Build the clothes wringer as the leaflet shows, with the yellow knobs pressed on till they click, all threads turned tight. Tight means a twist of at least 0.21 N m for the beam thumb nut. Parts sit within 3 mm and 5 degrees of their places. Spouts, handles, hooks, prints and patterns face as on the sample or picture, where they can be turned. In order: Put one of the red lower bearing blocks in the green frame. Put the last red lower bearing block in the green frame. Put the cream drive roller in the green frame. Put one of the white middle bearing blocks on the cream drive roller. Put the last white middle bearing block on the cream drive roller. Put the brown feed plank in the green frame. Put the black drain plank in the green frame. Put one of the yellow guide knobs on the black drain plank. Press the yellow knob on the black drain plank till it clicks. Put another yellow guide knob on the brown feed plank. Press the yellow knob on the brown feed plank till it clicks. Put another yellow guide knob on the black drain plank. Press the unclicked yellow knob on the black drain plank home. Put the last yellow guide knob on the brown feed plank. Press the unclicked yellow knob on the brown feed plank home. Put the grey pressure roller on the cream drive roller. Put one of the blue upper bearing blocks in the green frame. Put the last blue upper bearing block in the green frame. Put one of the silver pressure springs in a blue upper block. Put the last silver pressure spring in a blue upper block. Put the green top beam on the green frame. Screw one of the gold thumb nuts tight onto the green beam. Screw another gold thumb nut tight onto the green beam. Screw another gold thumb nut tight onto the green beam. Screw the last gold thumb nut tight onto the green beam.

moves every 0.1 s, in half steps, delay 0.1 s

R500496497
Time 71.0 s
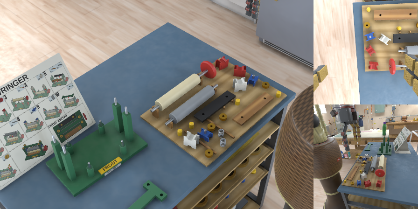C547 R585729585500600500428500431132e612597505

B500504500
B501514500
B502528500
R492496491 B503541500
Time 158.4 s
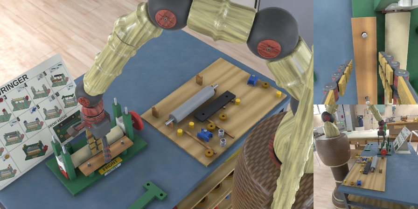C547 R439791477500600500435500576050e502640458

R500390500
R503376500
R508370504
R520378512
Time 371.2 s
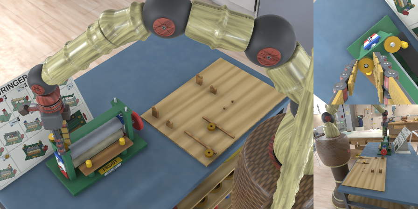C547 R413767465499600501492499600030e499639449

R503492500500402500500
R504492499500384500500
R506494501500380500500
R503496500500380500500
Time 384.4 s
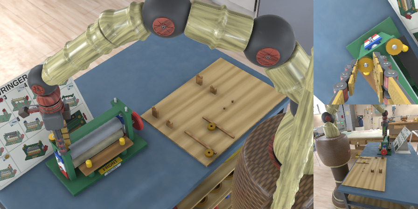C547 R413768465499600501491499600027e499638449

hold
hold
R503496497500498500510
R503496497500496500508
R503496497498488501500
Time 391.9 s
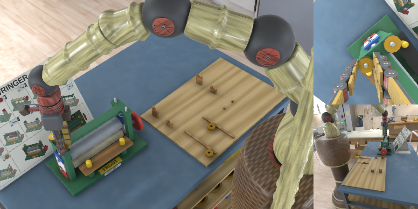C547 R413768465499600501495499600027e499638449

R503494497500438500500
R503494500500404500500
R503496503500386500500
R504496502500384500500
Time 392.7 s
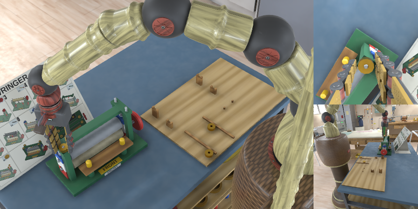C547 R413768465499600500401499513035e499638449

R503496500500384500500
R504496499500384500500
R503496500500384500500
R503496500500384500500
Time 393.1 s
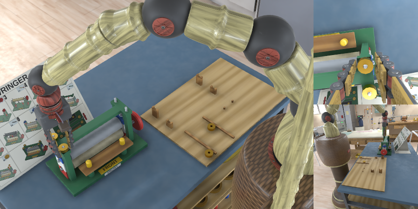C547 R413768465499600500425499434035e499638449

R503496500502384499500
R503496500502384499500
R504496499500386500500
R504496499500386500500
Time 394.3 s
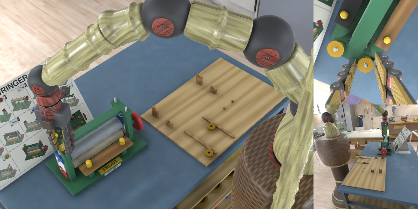C547 R413768465499600501596501471035e499638449

R503496500500502500484
R503496500500504500500
R503496500498512501500
R503496500500526503500
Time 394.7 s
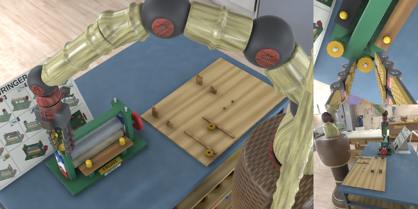C547 R413768465500600501595501468033e499638449

R506496501500558500500
R506496501500590500500
R506496501500606500500
R507496499498610501500
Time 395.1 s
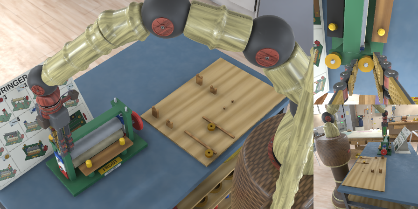C547 R412768465499600501569501427028e499638449

R507496499498610501500
R506496498498610501500
R506496498499610498500
R507496497499610498500
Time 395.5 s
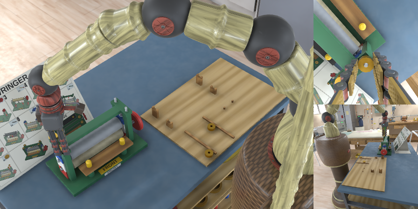C547 R412768465498600501495501400027e499638449

R507496497497608500500
R506496495498608501500
R505496496498610501500
R505496496498610501500
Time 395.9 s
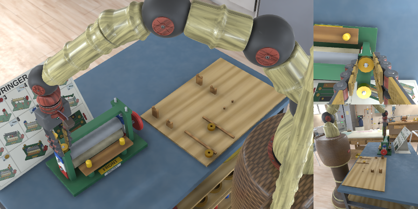C547 R413768466499600501425500434027e499638449

R505496496497610500500
R503496495498610501500
R503496495498610501500
R502496496498610501500
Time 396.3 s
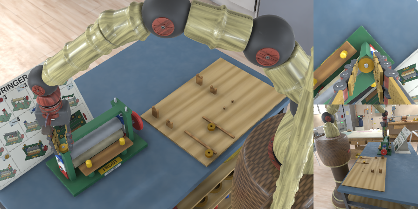C547 R413768465499600501400499508028e499638449

R503496500498610501500
R506496501500604503500
R506496501500568503500
R504496499498526501500
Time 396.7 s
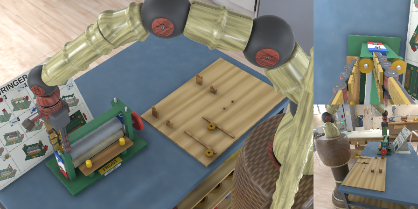C547 R413768465499600501435498576028e499638449

hold
hold
R503496497500520500500
R503496497500536500500
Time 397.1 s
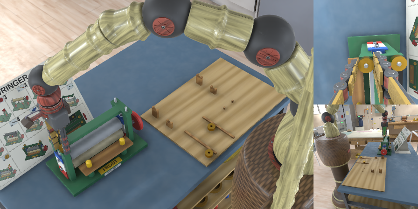C547 R413768465499600500437499578027e499638449

R504496499500528500500
R504496499
hold
hold
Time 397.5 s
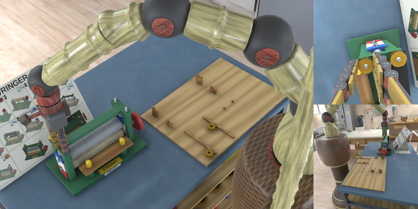C547 R412768465499600501450499586027e499638449

R504496499500502500510
R504496499500502500508
hold
hold
hold
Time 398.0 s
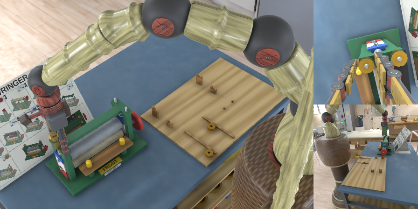C547 R413768465499600501450499587037e499638449

hold
R503488500
R504472499
R514452502500498500500
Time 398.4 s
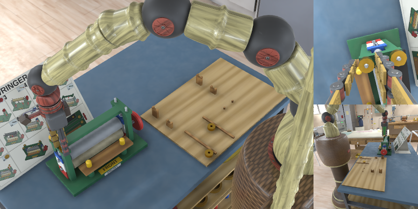C547 R413767465499600501450499587035e499638449

R531434506500494500500
R560446511500480500500
R596486517500456500500
R617524521500436500500
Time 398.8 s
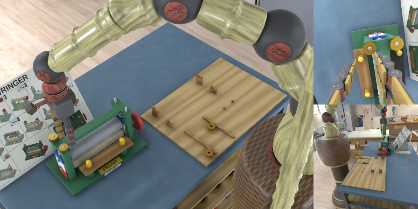C547 R421757466499600501441499581035e506629448

R614536521499426498500
R605534518500422497500
R598532516500420497500
R594530514502420499500
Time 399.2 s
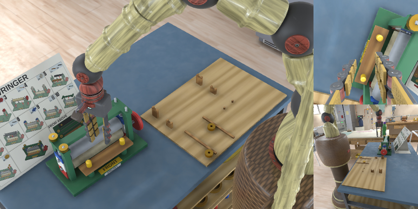C547 R445765471499600500408499538035e517622451

R589528515502420499500
R587526515502420499500
R584526515500420497500
R583528513500420497500
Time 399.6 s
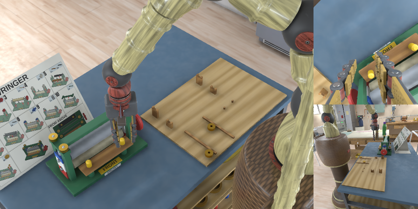C547 R463771474499600501402499480035e524619453

R581526514499420498500
R583526513500420500500
R583526513500420500500
R585526513502420499500
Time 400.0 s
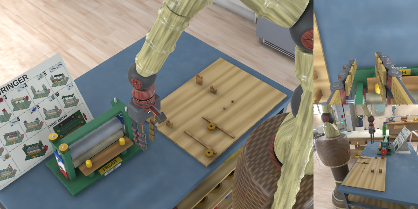C547 R482779478499600500435499424035e530618457

R587526515502420499500
R587528515502420499500
R589530515502420499500
R596532517500420500500
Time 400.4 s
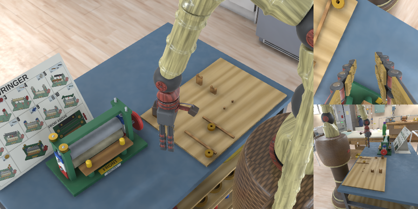C547 R498784480499600500481500402035e533619461

R605534518499420498500
R606534517502426499500
R602534515502434499500
R587528512502448499500
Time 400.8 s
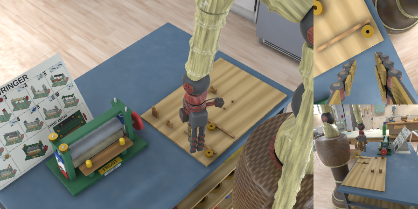C547 R522793485500600500541500409035e540622471

R563520511500466500500
R536510507500482500500
R515504503
R507498499
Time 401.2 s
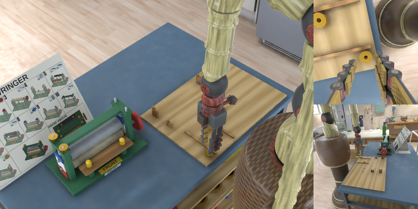C547 R531797486500600500555500417035e543625475

hold
hold
R503514500
R502530499
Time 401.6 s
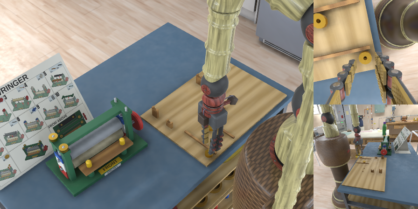C547 R531798486500600500555500417035e542626476

R502538499
R498536501
R502530499
R502518499
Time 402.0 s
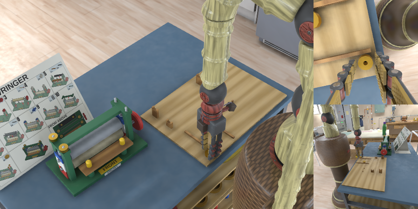C547 R530805486500600500555500417035e539632478

R504506499
R504500499
hold
Re448496547
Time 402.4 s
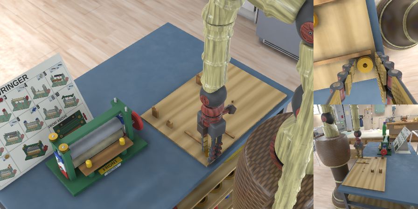C547 R530807486500600500555500417035e539635478

hold
hold
hold
R503498500
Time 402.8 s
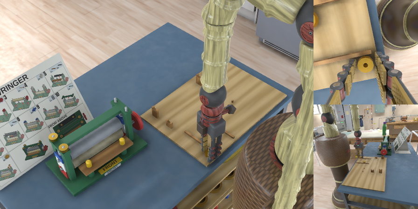C547 R530807486500600500555500417035e539635478

Re446498548
Re446496548
Re445496550
Re446498551
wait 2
R502498499500500500484
hold
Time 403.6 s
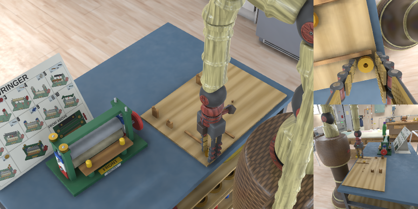C547 R530807486500600500555500417035e539635478

hold
hold
hold
hold
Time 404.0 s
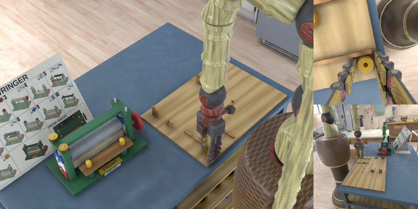C547 R530807486500600500555500417033e539635478

hold
hold
R503496500
hold
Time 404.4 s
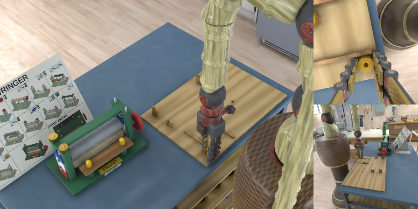C547 R530807486500600500555500417028e539635478

R503490500
R503478500
R491458505500496500500
R473438511500492500500
